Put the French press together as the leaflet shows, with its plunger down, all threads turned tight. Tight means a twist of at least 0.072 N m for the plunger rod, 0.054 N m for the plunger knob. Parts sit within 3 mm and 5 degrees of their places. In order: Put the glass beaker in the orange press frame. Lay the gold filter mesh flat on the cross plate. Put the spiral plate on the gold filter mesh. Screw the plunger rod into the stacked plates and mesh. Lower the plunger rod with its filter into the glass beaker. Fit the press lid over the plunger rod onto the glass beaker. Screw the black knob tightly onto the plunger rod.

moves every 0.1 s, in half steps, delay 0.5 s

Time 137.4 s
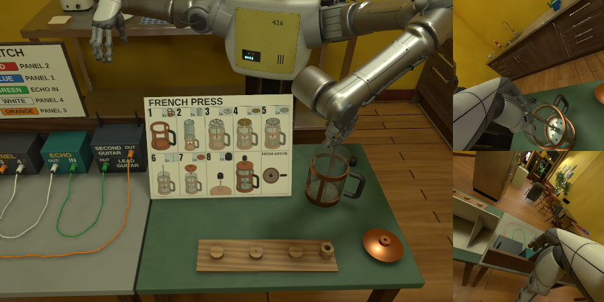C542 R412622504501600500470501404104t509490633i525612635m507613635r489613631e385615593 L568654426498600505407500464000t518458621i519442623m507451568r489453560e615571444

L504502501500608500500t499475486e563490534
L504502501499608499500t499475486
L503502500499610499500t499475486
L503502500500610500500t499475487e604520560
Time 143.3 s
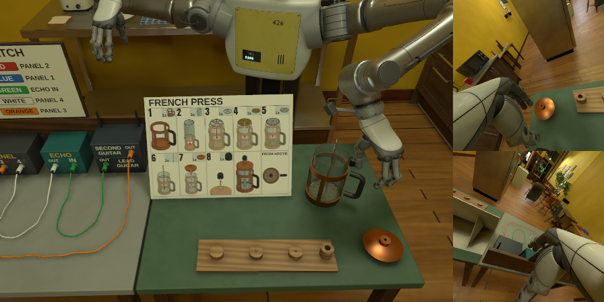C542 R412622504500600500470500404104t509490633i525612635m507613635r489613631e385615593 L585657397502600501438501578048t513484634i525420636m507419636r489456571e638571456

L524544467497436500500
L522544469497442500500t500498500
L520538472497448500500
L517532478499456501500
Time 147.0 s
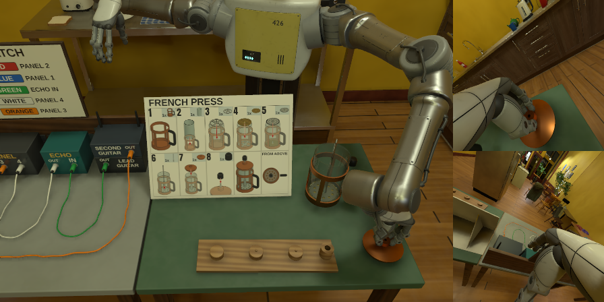C542 R412622504501600500470501404104t509490633i525612635m507613635r489613631e385616593 L597693378500600500403500476016t516466634i525435635m506433635r489456568e613600434

L502446507500494500500t501485495r500499497
L501422520500474500500t501484495i499506498m500509496
L501410533501452499500t501484495r500499498
L504404538503438497500t501481493i499508497m499511495r500499499
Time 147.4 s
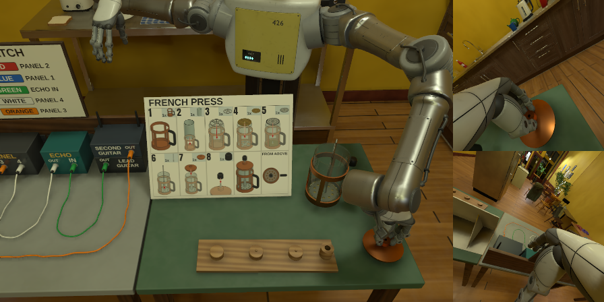C542 R412622504501600500470500404104t509490633i525612635m507613635r489613631e385616593 L597693378500600500403500476016t516466634i525435635m507432635r489456565e614600434

L502404540505436497500t501478492i499509497m499512495
L504404541504434498500t501477492i499510497m499513495
L504404541504434498500t502475491i498511496m500514494e509466514
L505404542504434498500t502475491e508458515
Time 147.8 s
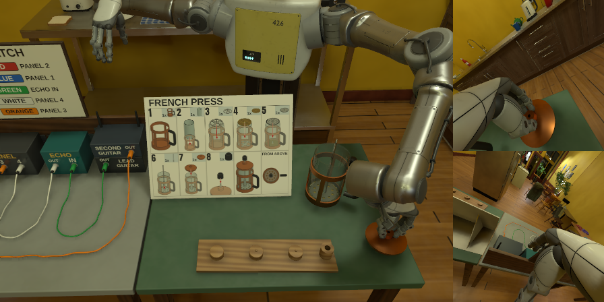C542 R412622504501600500470501404104t509490633i525612635m507613635r489613631e385616593 L597684380500600500405500469017t516466634i525435634m507432635r489455561e615595436

L503404542505436497500t501476491e504448520
L498410544505436497500t501477491e506444524
L491420546506434500500t501477492i499509497e511450526
L479436551506434500500t501478492e529470528
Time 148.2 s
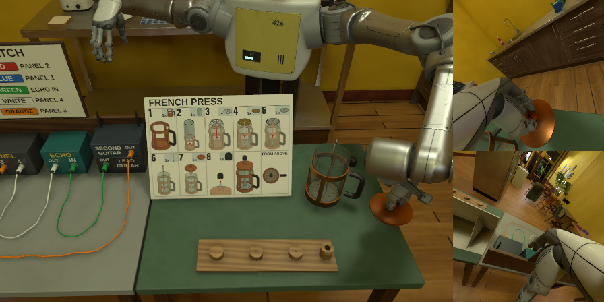C542 R412622504501600500470501404104t509490633i525612635m507613635r489613631e385616593 L597661389501600502432502426016t516466634i526435635m506432635r489454560e620587439

L469450556504434501500t501478492
L456468562504436501500t501478492m499513494
L443482567506436502500t501479493m499513495
L436492566506438502500t501479493i498508497e553504531
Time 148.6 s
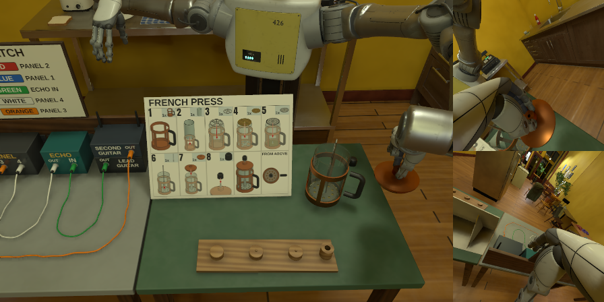C542 R412622504501600500470501404104t509490633i525612635m507613635r489613631e385616593 L597642398502600505473506404016t516466634i525435634m507432635r489454560e623575445

L437498562504440504500t501479493e557516529
L442506553504446504500t501480493e548516527
L447508541503454505500t501480493
L457510531503464505500t501480494m499512495
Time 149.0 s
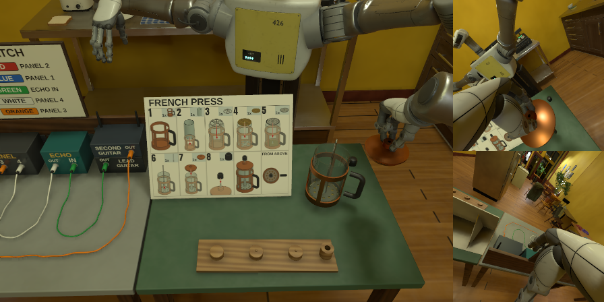C542 R412622504501600500470501404104t509490633i525612635m507613635r489613631e385615593 L590634408499600507513507401016t516466634i526435634m508432635r489454560e630572450

L466510520502472504500t501480493
L479506511502482504500t501479493
L492502506t501479493
Lt501479493
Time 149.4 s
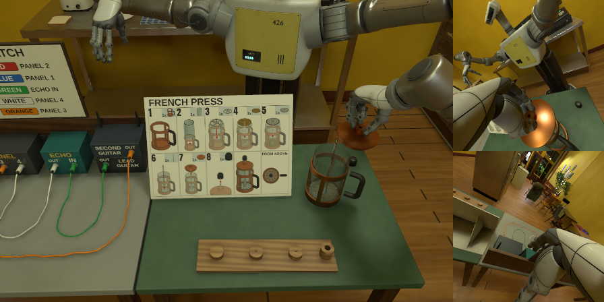C542 R412622504501600500470501404104t509490633i525612635m507613635r489613631e385615593 L576634421495599509555510417016t516466634i525435634m507432636r489454560e643573458

Lt501480493
Lt501480493
Lt501480493
Lt501479493
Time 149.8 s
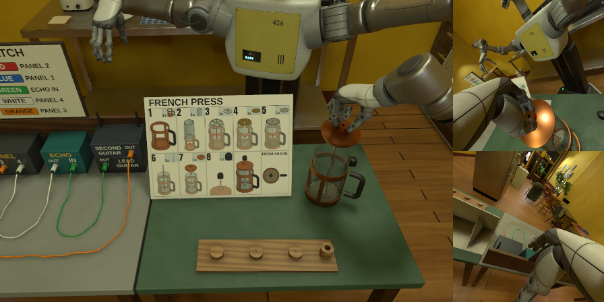C542 R412622504501600500470501404104t509490633i525612635m507613635r489613631e385615593 L569636425491599509568512428016t516466634i525435634m507432636r489454560e645574460

Lt501479493
L500500503t501479493
L500504503t501479493m499513494
L500508503t501479493
L501508501t501479493
L501508501t501479493
L501508501t501479493
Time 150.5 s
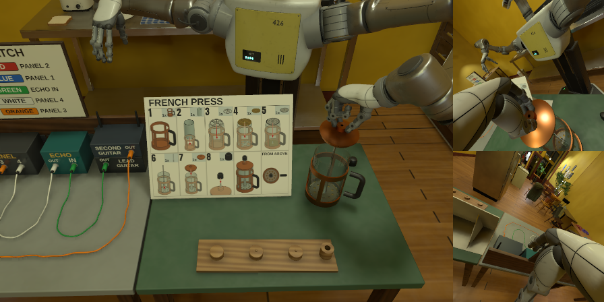C542 R412622504501600500470500404104t509490633i525612635m507613635r489613631e385615593 L569636425491599509568513428016t516466634i525435634m507432636r489454560e645574460

L502508504t501479493
L503506503t501479493
L503506500t501479493
L504504498t501479492
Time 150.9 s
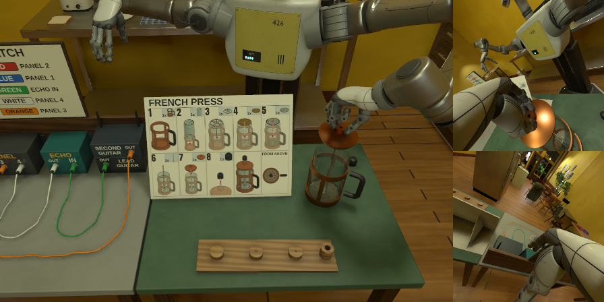C542 R412622504501600500470500404104t509490633i525612635m507613635r489613631e385615593 L569638425491599509568513428016t516466634i525435634m507432635r489454560e645574460

L504504498t501479492
L503506500t500479492
L501508501t501478492
L500508506496500496500t501477492i499509497m499514494
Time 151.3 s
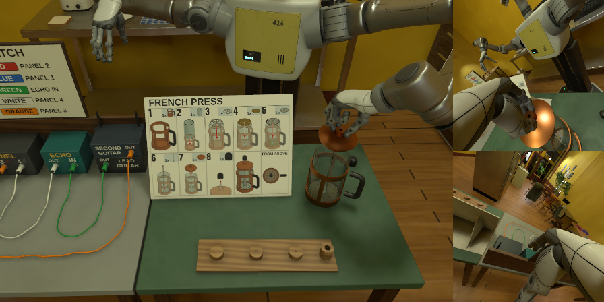C542 R412622504501600500470500404104t509490633i525612635m507613635r489613631e385615593 L569640425491599509568513428016t516466634i525435634m507432635r489454560e645575459

L498506506491500492500t501476492i499510497
L495506509490500491500t501476492
L494506510490500491500t501476492i498509497
L495506509491500492500t500478492i498508497
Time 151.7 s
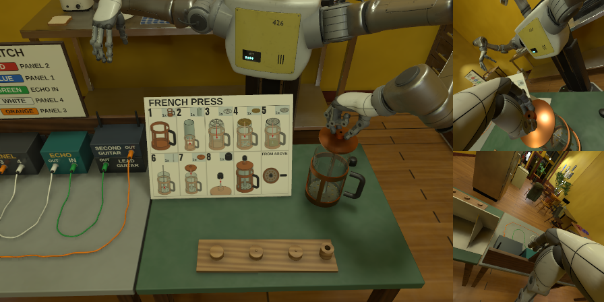C542 R412622504501600500470500404104t509490633i525612635m507613635r489613631e385615593 L569642424491599509568513428016t516466634i525435634m507432635r489454560e645576459

L498508506494500495500t500479493m500513494e498504496
L499508504497500497500t500481493i499507497e501512493
Lt500481494m500512495
Lt500481494i499507498
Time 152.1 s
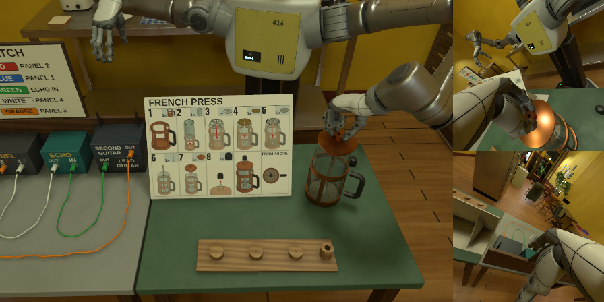C542 R412622504501600500470500404104t509490633i525612635m507613635r489613631e385615593 L569644425496600503569505428015t516466634i526436635m506432635r489454560e645575459

Lt500480493m500513494
Lt500479493
L501504501t500480493
L501516501t500480494m499512495
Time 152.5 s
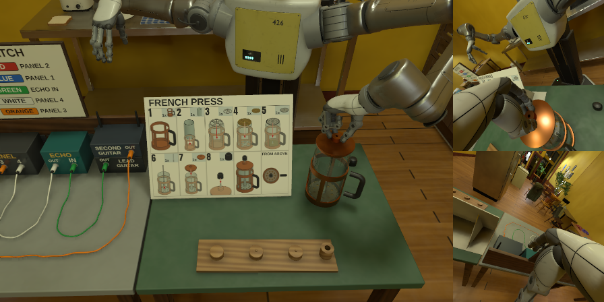C542 R412622504500600500470500404104t509490633i525612635m507613635r489613631e385615593 L568645426500600500569500428016t516466634i526436634m507432635r489454560e645575459

L501528501t500481494
L501534501t500481494
L503532503t500481494
L503526503t500482494i498506498
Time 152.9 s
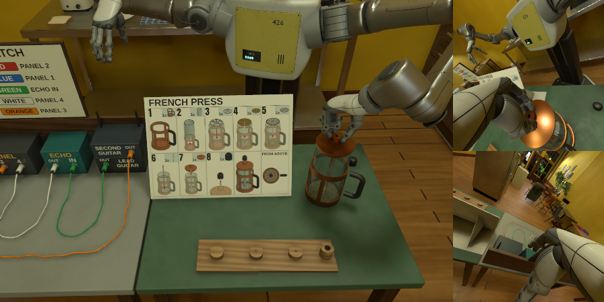C542 R412622504501600500470500404104t509490633i525612635m507613635r489613631e385615593 L568645426500600500569500428016t516466634i526436635m507432635r489454560e645575459

L500516503t500482494
L500508503t500482494
Lt500481494
Lt500481494
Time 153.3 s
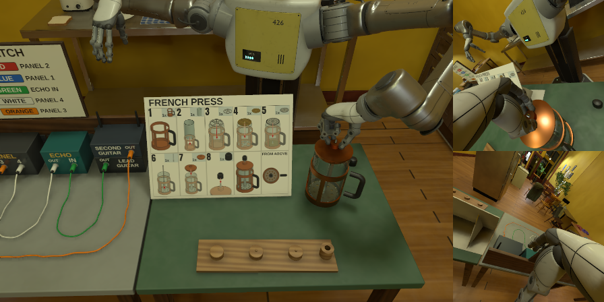C542 R412622504501600500470500404104t509490633i525612635m507613635r489613631e385615593 L568652426500600500569500428016t516466634i526436635m507432635r489454560e645577458

Lt500480494i499507498
L501498501t500480494
Lt500480494
Lt500480493
Lt500480493
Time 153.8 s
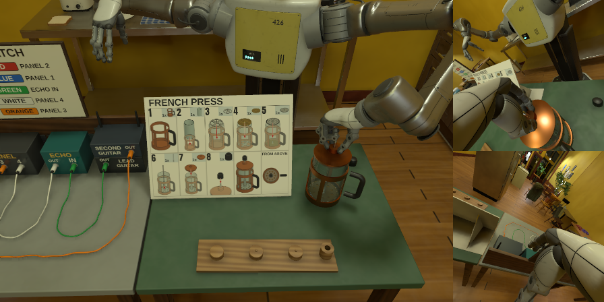C542 R412622504501600500470500404104t509490633i525612635m507613635r489613631e385615593 L568655426500600500569500428016t516466634i525436635m507433635r489454560e645579457

Lt500485495i499505498m499509496
L501500501t500495499i500502500m500503499
Lt500501500i500499500m500499500
hold
Li500499500m500499500
Lt500501500i500499500m500499500
Lt500502500i500497500m500497500
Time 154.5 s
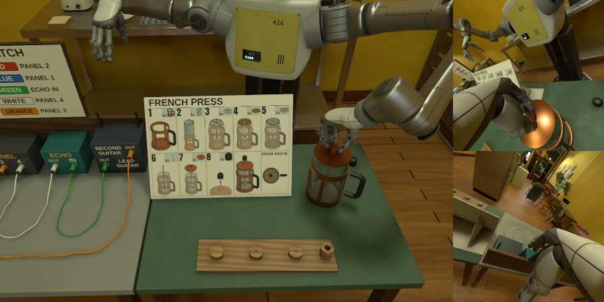C542 R412622504501600500470500404104t509490633i525612635m507613635r489613631e385615593 L568655426500600500569500428016t516467634i525436635m506433635r489454560e645579457

Lt499506500i500492500m500493500r500501503
Lt499509500i500489500m500488500r500502506
Lt499509500i500489501m500487500r500503507
Li500493500m500494500r500502507
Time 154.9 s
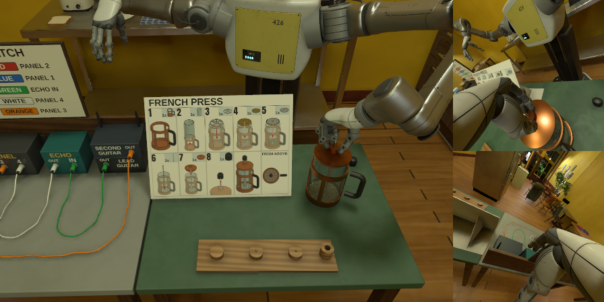C542 R412622504501600500470500404104t509490633i525612635m507613635r489613631e385615593 L568655426500600500569500428021t515469634i526434635m507431635r489454560e645579457

Li500496500m500499500r500501505
Lm500502500
Lr500500502
L501494501
L503474503
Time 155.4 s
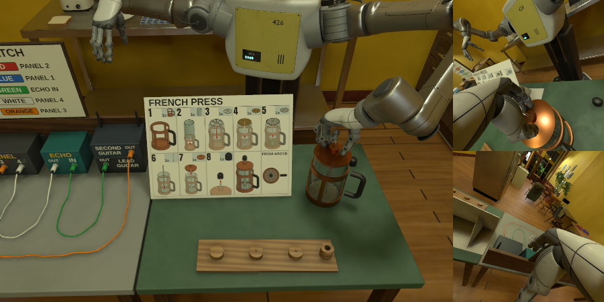C542 R412622504501600500470500404104t509490633i525612635m507613635r489613631e385615593 L568655426500600500569500428042t514478634i526422636m507418635r489456567e645579457

L506450505
L517442517
L529452534
L542500546
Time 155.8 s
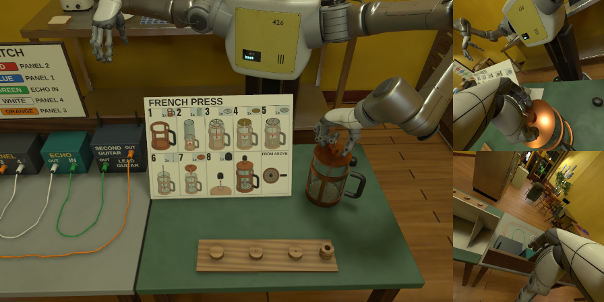C542 R412622504501600500470500404104t509490633i525612635m507613635r489613631e385615593 L568655426500600500569500428044t514480634i526419635m507419635r489457571e645579457

L548548551
L553576552
L551578551
L550576552
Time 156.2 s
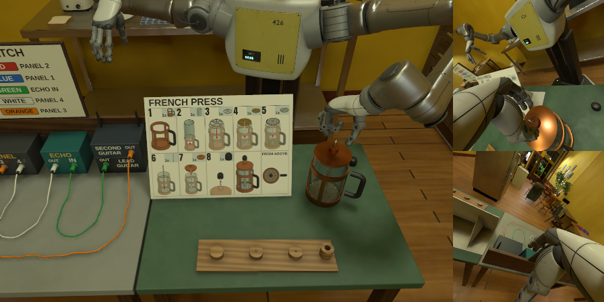C542 R412622504501600500470501404104t509490633i525612635m507613635r489613631e385615593 L571645429500600499569500428044t514480634i526419635m507419635r489457571e649576462

L549574554
L548572551
L544568547
L539558540
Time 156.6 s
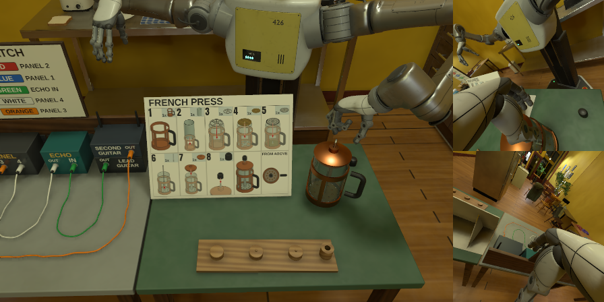C542 R412622504501600500470501404104t509490633i525612635m507613635r489613631e385615593 L580656438500600499569500428044t514480634i526419635m507419635r489457571e656580468

L533550535
L527540530e515518516
L520528523
L512516513
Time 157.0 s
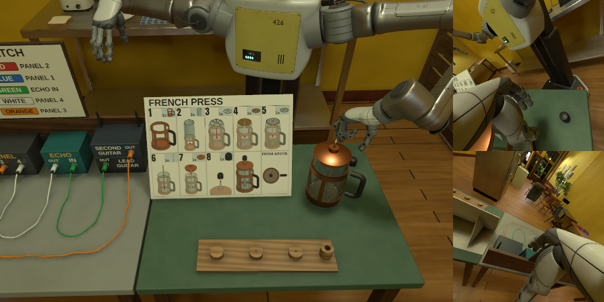C542 R412622504501600500470500404104t509490633i525612635m507613635r489613631e385615593 L590672449500600499569500428044t514480634i526419635m507419635r489457571e664586475

L506508505
L503502503
hold
hold
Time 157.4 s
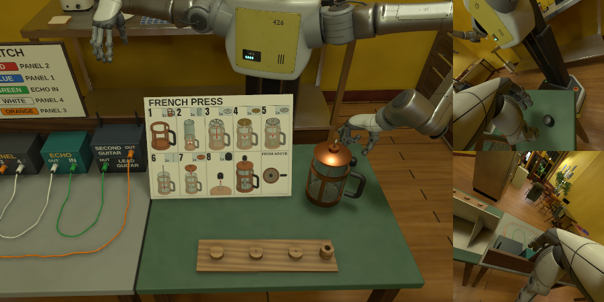C542 R412622504501600500470500404104t509490633i525612635m507613635r489613631e385615593 L596682455500600500569500428044t514480634i526419635m507419635r489457571e668589480

L506518505
L510538509
L510550509
L507550507
L503542503
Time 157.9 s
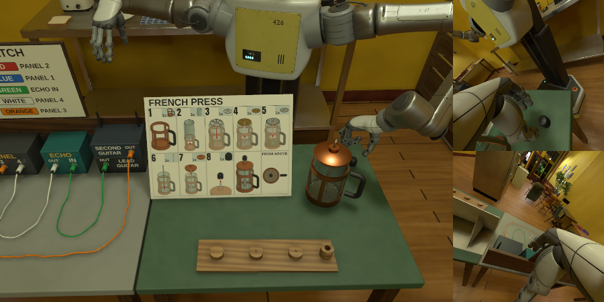C542 R412622504501600500470501404104t509490633i525612635m507613635r489613631e385615593 L598683456500600500569500428044t514480634i526419635m507419635r489457571e669590481

L501532501
L501518501
hold
hold
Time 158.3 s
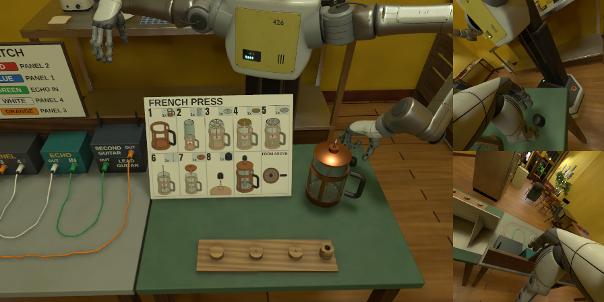C542 R412622504500600500470500404104t509490633i525612635m507613635r489613631e385615593 L599692458500600500569500428044t514480634i526419635m507419635r489457571e668593478

Lt500497500i500501500m500501500
Lt501494500i500505500m500505500
Lt501491500i500508500m500508500
Lt502490500i500511500m500511500
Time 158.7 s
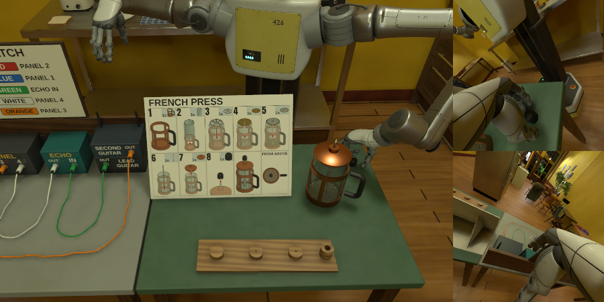C542 R412622504500600500470500404104t509490633i525612635m507613635r489613631e385615593 L600698458500600500569500428044t514480634i526419635m507419635r489457571e667595476

Lt502490500i500511500m500511500
Lt500495499i500502500m500502500
Lt501484495i499506498m500506497r500499498
Lt503471488i498511495m499512493r500500497
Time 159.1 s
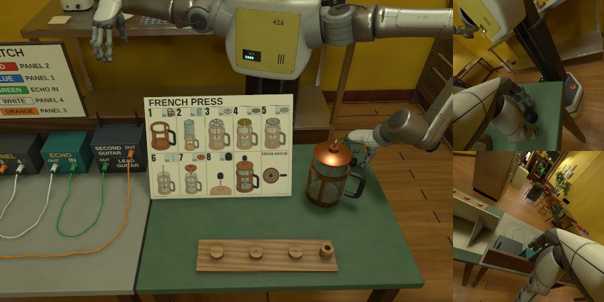C542 R412622504500600500470500404104t509490633i525612635m507613635r489613631e385615593 L599698458500600500569500428035t514474634i526424635m507423635r489457571e667595476

Lt502477491i498511496m499512494r500500497
Lt502476491i498513496m499515494r500500497
Lt502477492r500500497
Lt502476492r500500497
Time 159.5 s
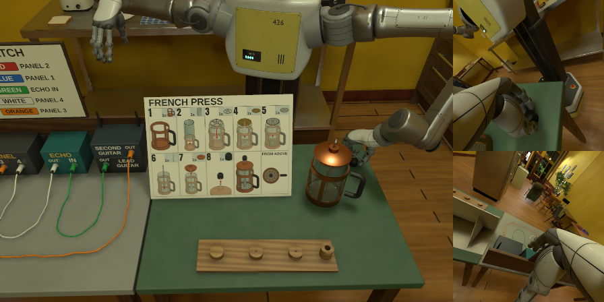C542 R412622504500600500470500404104t509490633i525612635m507613635r489613631e385615593 L599697458500600500569500428023t515469635i526431636m507429636r489457571e667594476

Lt502476491m500514495r500499497
Lt502476491r500499497
Lt501476491i498511496m500513495r500499497
L499498501t501477492r500499497
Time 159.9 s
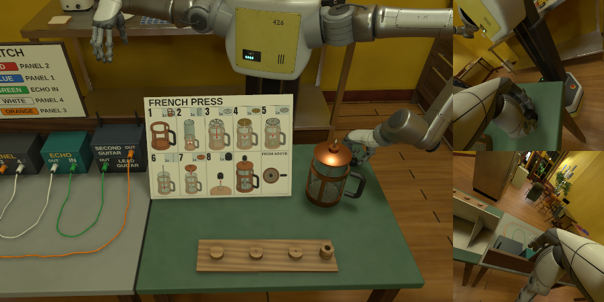C542 R412622504500600500470500404104t509490633i525612635m507613635r489613631e385615593 L599698458500600500569500428019t516466633i525431635m506429635r489456567e667595476

Lt501477492
Lt501477492i499511497r500499498
Lt501477492r500498499
Lt501477492
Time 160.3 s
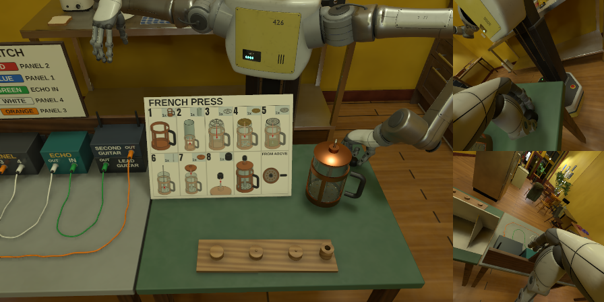C542 R412622504500600500470500404104t509490633i525612635m507613635r489613631e385615593 L599698458500600500569500428019t516466633i525432635m506430635r489456563e667595476

Lt500478493
L500484500t500478493i498510497m500512495
L497460497t500479493
L490434491t500479493i498509497
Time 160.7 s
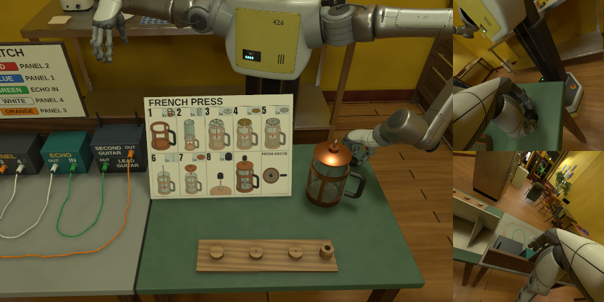C542 R412622504500600500470500404104t509490633i525612635m507613635r489613631e385615593 L599697458500600500569500428019t516466633i526432635m506430635r489454561e667595476

L478416480t500479493
L468406469t500476491i498511496m500513494
L462404464t501473490i498512496m500514494
L461406460t501471488i498513495m500516493e479474479
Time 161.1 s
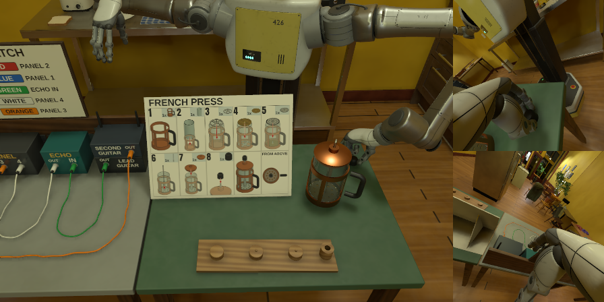C542 R412622504500600500470501404104t509490633i525612635m507613635r489613631e385615593 L599694457500600500569500428019t516467634i526432635m506430635r489453560e668593477

L459408459t501470488i498514495m499516493
L455412455t501470488
L450416451t501471488i497513495
L449422449t501471488
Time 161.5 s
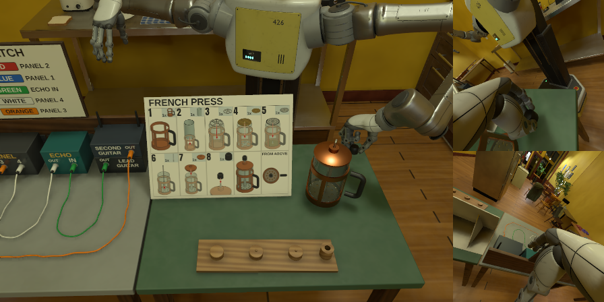C542 R412622504500600500470500404104t509490633i525612635m507613635r489613631e385615593 L594678452500600499569500428019t516467634i526432635m507430635r489453560e668590479

L449428449t501472488
L452438452t501472489
L456450456t501471488i498514495e454478462
L464464463t501470488
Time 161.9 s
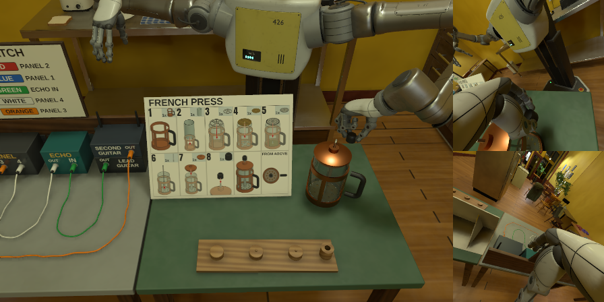C542 R412622504500600500470500404104t509490633i525612635m507613635r489613631e385615593 L584657442500600500569500428019t516466634i526433635m506430635r489453560e662584472

L471480469t501470488
L479492479t500474490i498512496m500515494
L488498489t499480493i499509497m500512495
L497498497t499480493
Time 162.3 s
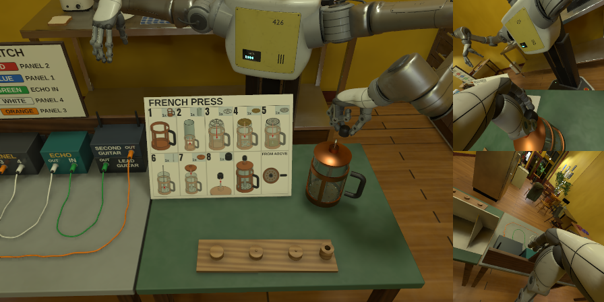C542 R412622504500600500470500404104t509490633i525612635m507613635r489613631e385615593 L573644431500600500569500428019t516466633i525432635m506430635r489453560e652580463

Lt499480493
Lt498480493
Lt498479493i498509497
Lt499479493
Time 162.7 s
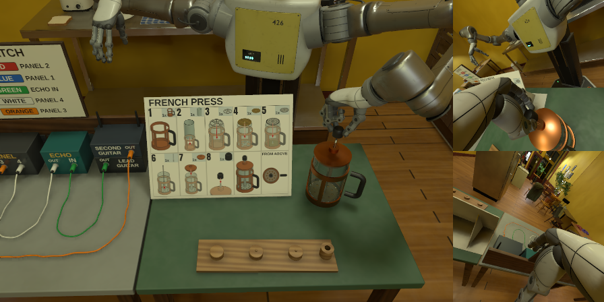C542 R412622504500600500470500404104t509490633i525612635m507613635r489613631e385615593 L568641426500600500569500428019t516466633i526432635m506430635r489453560e648579459

Lt499478493
Lt499478492
L501502501t499478492i498510497
L503508500t498478492
L503512500t498478492m500513495
L503512500t498477492
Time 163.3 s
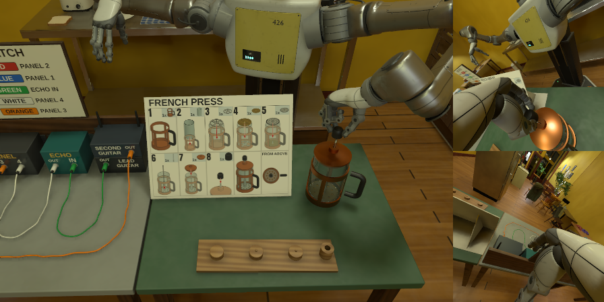C542 R412622504501600500470500404104t509490633i525612635m507613635r489613631e385615593 L568641426500600500569500428019t516467634i526432635m506430635r489453560e647579459

L501508501t498478492
L501506501t498478493
L500506503t498478493
Lt498478493
Lt498478492m500512495
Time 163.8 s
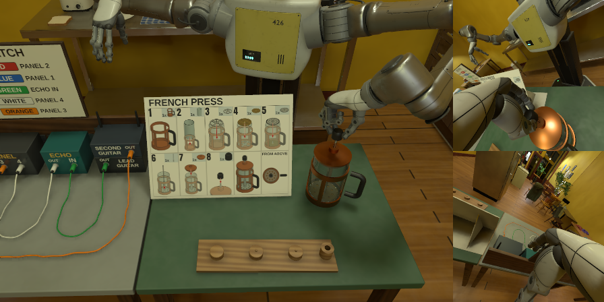C542 R412622504501600500470500404104t509490633i525612635m507613635r489613631e385615593 L568642425500600500569500428019t516467634i526432635m506430635r489453560e647579459

L501500501t498478492i499509497
Lt498478492
Lt498479493
Lt498479492
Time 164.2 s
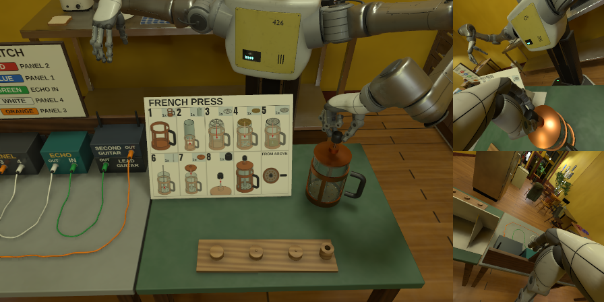C542 R412622504501600500470500404104t509490633i525612635m507613635r489613631e385615593 L568645425500600500569500428020t516467634i525432635m507430635r489453560e647580458

L503500503t498476491i498510497m499513494
L503506503t498475491
L501508501499526499500t498475491
L500508500499572499500t499473490i498511497m499514495
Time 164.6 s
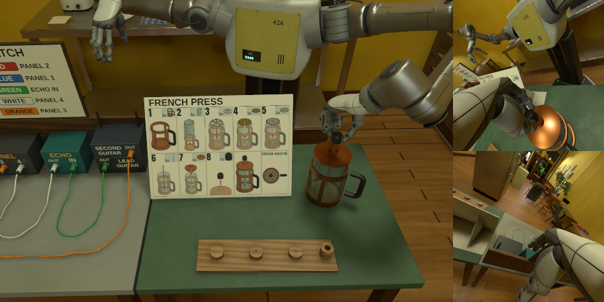C542 R412622504501600500470500404104t509490633i525612635m507613635r489613631e385615593 L568645425500600500569500428020t516467634i526433635m507430635r489453560e647580458

L499508499500608497500t499469488i497512496m499515494e416500438
L499508499500620497500t500466486i497514495m499517493e406494440
L499506499500622497500t500464484i497515494m499518492e414492453
L500506500500622497500t500464484
L499508501500622497500t500464484e428478476
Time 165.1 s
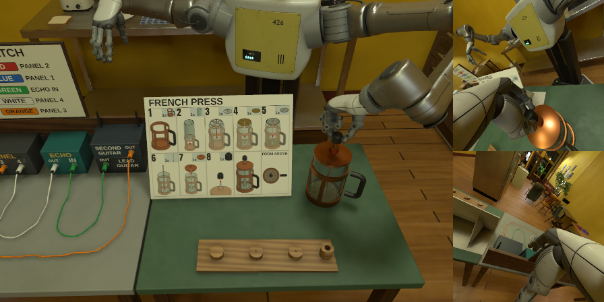C542 R412622504500600500470500404104t509490633i525612635m507613635r489613631e385615593 L568645425500600499564500423019t516467634i526433635m507430634r489453560e646580457

L497506500498622496500t500465484e427446494
L499506501498622496500t500465484e438432509
L500506503500620497500t500465484e458438517
L500506503500622497500t500465485
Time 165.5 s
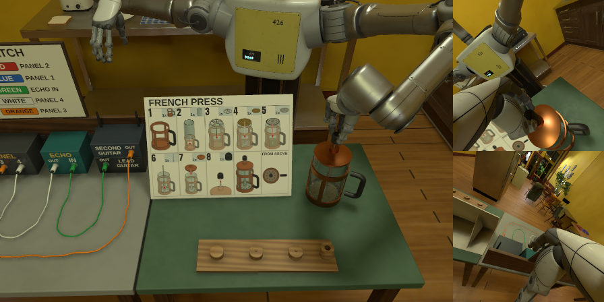C542 R412622504500600500470500404104t509490633i525612635m507613635r489613631e385615593 L568645425499600499478499403018t516467634i525433635m506431634r489453560e626579445

L500508503499622499500t500465485e508472521
L500502503499590499500t499465485e517482517
L503496503500534500500t499465484
L503494500500474500500t499465484
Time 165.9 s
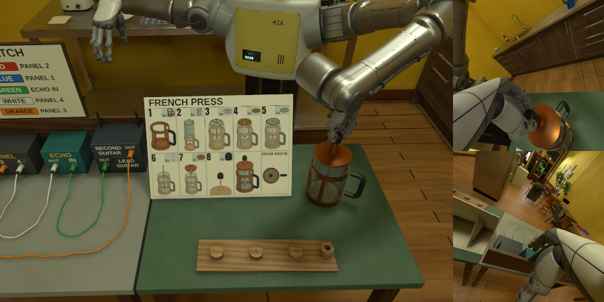C542 R412622504500600500470501404104t509490633i525612635m507613635r489613631e385615593 L568645425499600499416499445018t516466633i525433634m506431634r489453560e617570445

L503494500500424500500t498468487i498514495m500517493
L501496501500398500500t497474490i498511496m501514494e479518481
L504498501499390501500t498470488i498513495m500516493
L507496501499388501500t498467486i498515495m500518493
